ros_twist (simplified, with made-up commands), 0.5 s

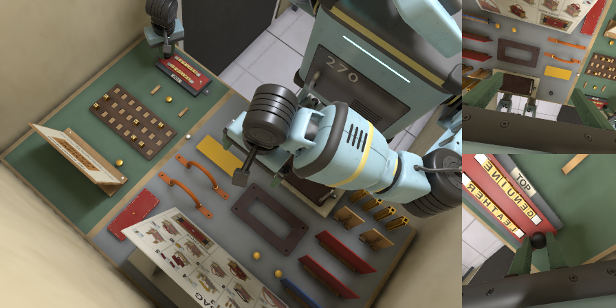R 214 -549 44, 1 1 -100, 89 -46 1, 23. L 458 -60 399, 0 0 -100, 0 -100 0, 110. Base. Camera 726 27 1115, -33 -17 -93, -63 77 9

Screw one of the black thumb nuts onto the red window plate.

right_twist: {linear: {x: -0.001, y: 0.003, z: 0.000}, angular: {x: 0.02, y: 0.02, z: -2.04}}
right_gripper: {position: 0.000}
left_twist: {linear: {x: 0.000, y: 0.000, z: 0.000}, angular: {x: 0.00, y: 0.00, z: 0.00}}
left_gripper: {position: 0.110}
cmd_vel: {linear: {x: 0.000, y: 0.000}, angular: {z: 0.000}}
